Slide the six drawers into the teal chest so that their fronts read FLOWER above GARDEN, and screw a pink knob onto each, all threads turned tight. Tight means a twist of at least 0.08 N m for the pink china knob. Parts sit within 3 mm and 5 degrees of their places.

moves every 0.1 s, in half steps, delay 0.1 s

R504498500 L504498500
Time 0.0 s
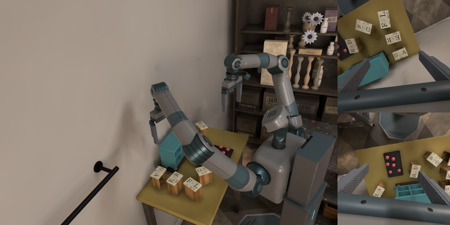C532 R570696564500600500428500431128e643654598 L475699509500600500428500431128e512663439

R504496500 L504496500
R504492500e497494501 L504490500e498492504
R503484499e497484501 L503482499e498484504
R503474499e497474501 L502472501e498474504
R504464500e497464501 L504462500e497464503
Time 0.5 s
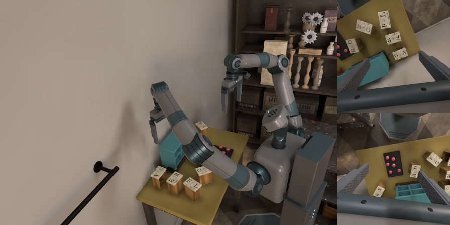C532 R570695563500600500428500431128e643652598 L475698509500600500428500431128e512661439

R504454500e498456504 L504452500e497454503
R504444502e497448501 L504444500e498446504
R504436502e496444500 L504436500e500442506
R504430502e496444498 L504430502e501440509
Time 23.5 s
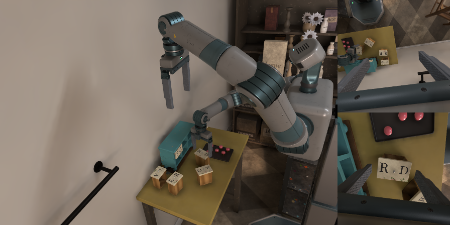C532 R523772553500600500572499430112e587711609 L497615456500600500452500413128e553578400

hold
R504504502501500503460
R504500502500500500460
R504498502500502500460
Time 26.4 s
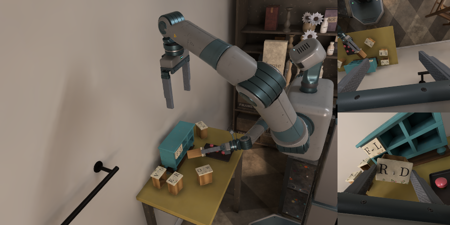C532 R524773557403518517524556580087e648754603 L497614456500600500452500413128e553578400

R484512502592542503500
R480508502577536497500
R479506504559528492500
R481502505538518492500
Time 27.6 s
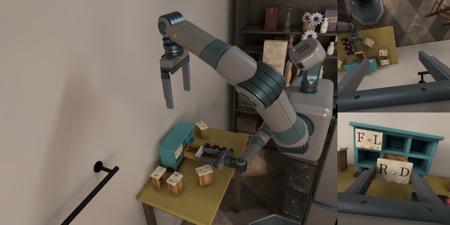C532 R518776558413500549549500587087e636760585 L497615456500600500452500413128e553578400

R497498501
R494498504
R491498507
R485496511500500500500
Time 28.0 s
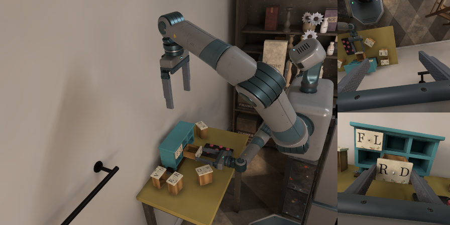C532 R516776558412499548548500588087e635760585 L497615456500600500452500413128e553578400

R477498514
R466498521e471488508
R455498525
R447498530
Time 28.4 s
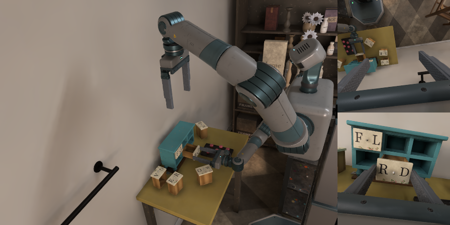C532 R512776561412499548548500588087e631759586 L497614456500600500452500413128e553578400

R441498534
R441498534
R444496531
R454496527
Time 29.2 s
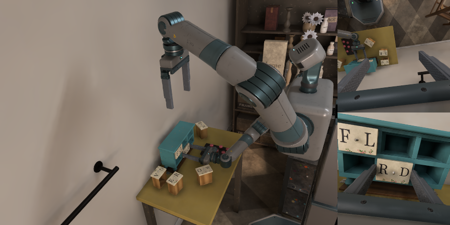C532 R497776569412500548548500588087e622755587 L497615456500600500452500413128e553578400

hold
hold
hold
hold
R501498503500500500511 L502508505502504501484
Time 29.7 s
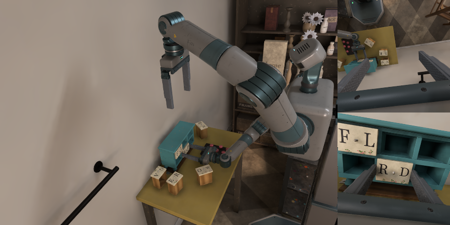C532 R497776569412500548548500588087e622755587 L497614456500600500452500413128e553578400

L503522508506508500500
R509498499 L503556514521520502500
R519496497 L502590520536532506500
R538492498499500497500 L503614525556540512500e478614364
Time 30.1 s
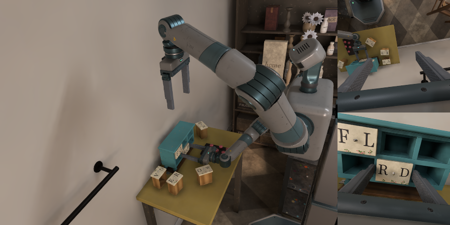C532 R497776570412500548548500588098e622755587 L497620458500600506446505416112e551583392

R554486500498500495500e535502530 L501622529567542516500
R575480518495500491500e554498548 L502618533573542523500
R593470538492502488500e568492567 L500612537575540528500
R604464558491502485500e581484581 L497604540574540537500
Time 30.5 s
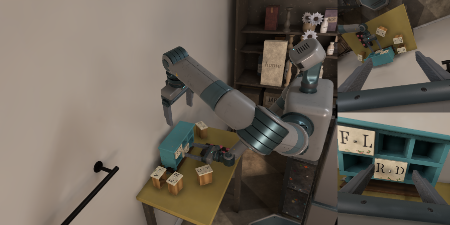C532 R505774570412504548548500588098e630755593 L496640461496591540427525436112e547610368

R605460571490502483500e584474586 L494598541570536541500
R604460579490502483500e582466590 L492592540567534549500
R602458589488502482500 L487596542563534558500
R604460599487504479500 L482602544560534570500e514772471
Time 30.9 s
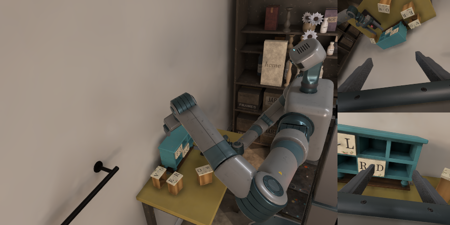C532 R522768581414515548549501587098e644750608 L494656468490567573410526464112e545651353

R607458608487502479500 L476610548551534581500e528752490
R609460614488502478500 L474616552541532590500e534718507
R611458619489502480500 L473622556523532598500
R611458619490502481500 L471628560504532601500
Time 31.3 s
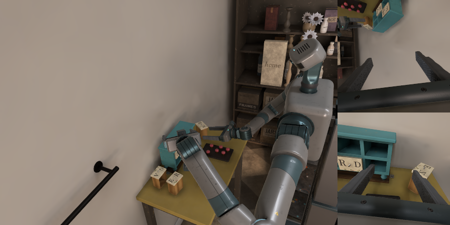C532 R541761600417531547550501587098e661737625 L489677476483535592402484487112e549688353

R611458621492502484500 L471628561485534600500
R609458618493500486500 L471628560470536594500
R610454616494500489500 L473620556459538585500
R613450615497498492500 L478614549453540574500
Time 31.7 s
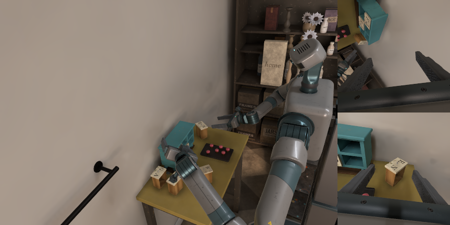C532 R557755617420539546550501587098e680716639 L485695485482533593420441506112e545700360

R612448611498498495500 L482608544447542567500
R608446605500498496500 L485606541441546560500
R599448590 L486608540436550556500
R584452575501498498500 L484610539431556552500
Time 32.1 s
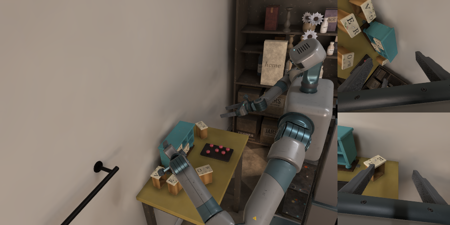C532 R576746636421542544549500587098e699688645 L482715494489557582457423547112e533703371

R564464554 L485616537426562548500
R544476535499498497500 L487618536424566544500
R525486519 L491620533422570537500
L492622531420574532500
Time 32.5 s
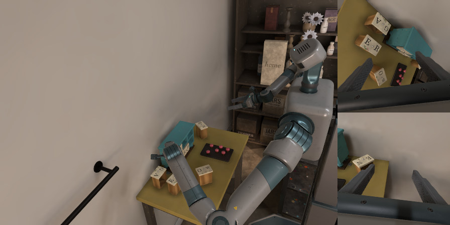C532 R584742643421543544548500588098e707672644 L479732499495580560494440580112e519706391

R506496502 L493620527423576525500
L496618526425576519500
L498608521434570514500
L500594517445562508500
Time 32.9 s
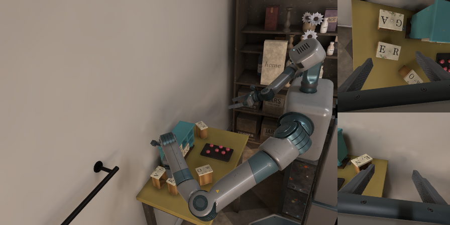C532 R585741644421544543548500588098e707671644 L478752504500597522537479591112e509707416

L502570512462546504500
L502546505478532502500
L502524501488518502500
hold
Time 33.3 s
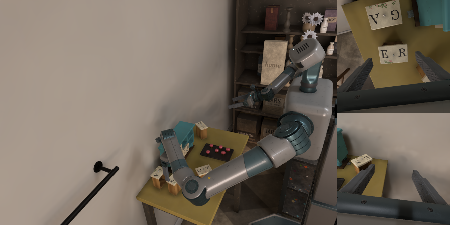C532 R585741644421544543548500588098e707671644 L478764507500600500560500580112e506708427

hold
hold
hold
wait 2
R500498494 L504498495
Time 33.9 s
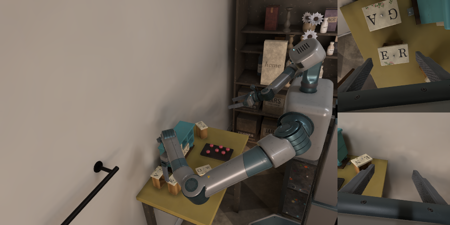C532 R585741644421544543548500588098e707671644 L478764507500600499561501579112e506708427

hold
R500498494
hold
hold
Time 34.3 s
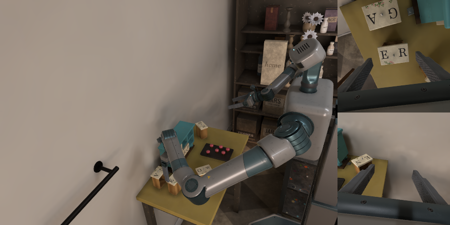C532 R585741644421544543548500588098e707671644 L478764506500600499561501579112e506708427

hold
L501516498
L501534498
L501546498503502499500
L501546498
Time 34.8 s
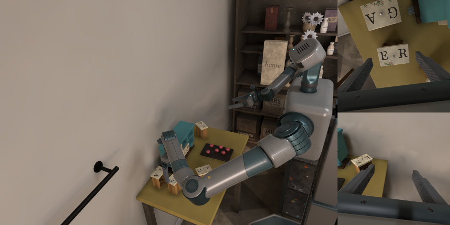C532 R585741643421544543548500588098e707671644 L478769506500600500562500579112e507709427

L502536496
L502526496
hold
L501504498500500500460
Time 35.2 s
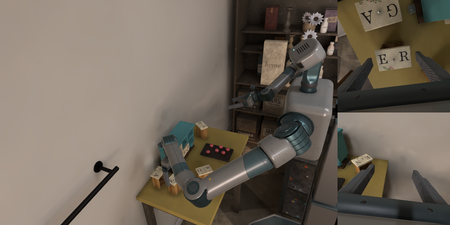C532 R585741643421544543548500588098e707671644 L478774506500600500562499578112e508711426

L503500499500500500460
L503498499500500500460
L501498498500500500490
L501498498500500500490
L501494498501500503490
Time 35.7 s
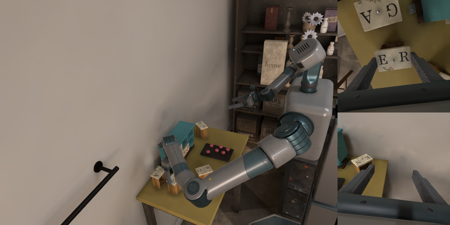C532 R585741643421544543548500588098e707671644 L478774506500600500562500578087e508712427

L504486500503500503500
L513472510507502509500
L530458523515506517500
L556452549527510530500
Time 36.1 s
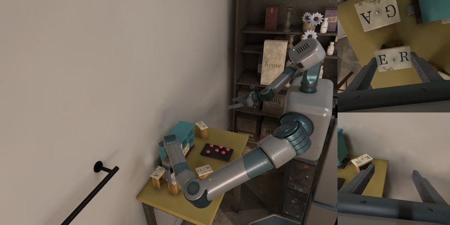C532 R585741644421544543548500588098e707671644 L480771508496600503563500578087e508711425

L583452573538512539500
L604462594546512545500e537554472
L614472607553510545500e548572487
L618482613555506546500e559590505
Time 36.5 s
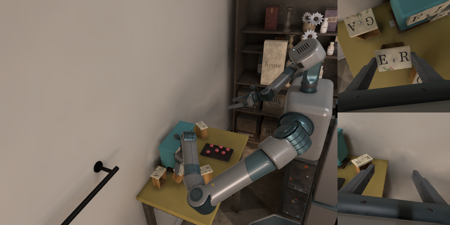C532 R585741643421544543548500588098e707671644 L494765521474593526568498574087e513718420

L616488612555502546500e569604522
L611492610551498545500e579614539
L604494605549494544500
L595494599545488542500
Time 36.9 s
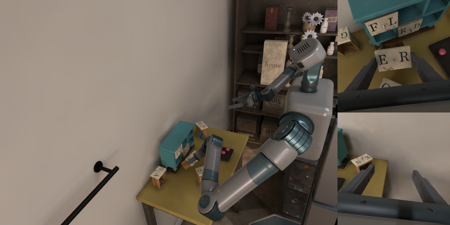C532 R585741644421544543548500588098e707671644 L512764539453573550569494573087e525735425

L586494596543484543500
L579492593540480544500
L574490595539478548500
L566488598536474556500
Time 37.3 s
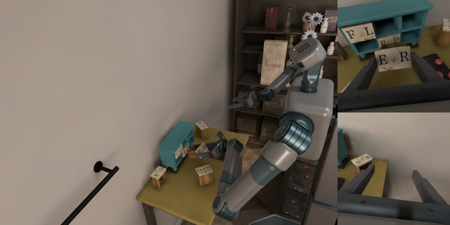C532 R585741644421544543548500588098e707671644 L525764555433547558562493578087e543752438

L558484601532472560500
L539478596526474558500
L519476586522478552500
L497478566516486539500
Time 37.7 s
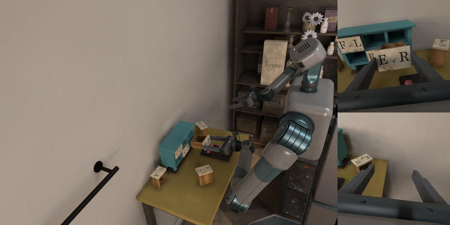C532 R585741644421544543548500588098e707672644 L533761572414511550550498586087e560760457

L483482547510492528500
L478488528507496516500
L481492516503498510500
hold
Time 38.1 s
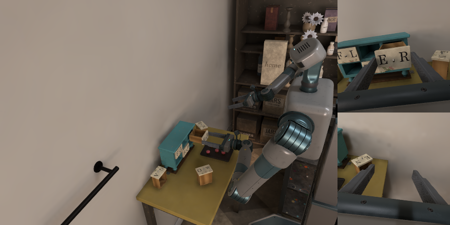C532 R585741644421544543548500588098e707672644 L530760577412501548548500588087e561760464

L495496502
hold
hold
hold
hold
